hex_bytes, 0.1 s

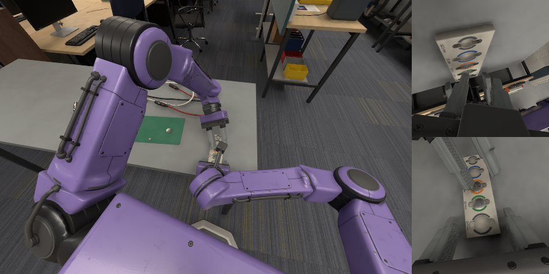R 31 504 243, 10 74 66, 99 0 -15, 70. L 51 483 310, 20 63 -75, 89 -44 -13, 36. Base. Head 23 54. Camera 527, 0 81 58, 100 0 0

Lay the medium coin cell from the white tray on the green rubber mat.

8008008008008008004168008008008008008009E0800800800800800
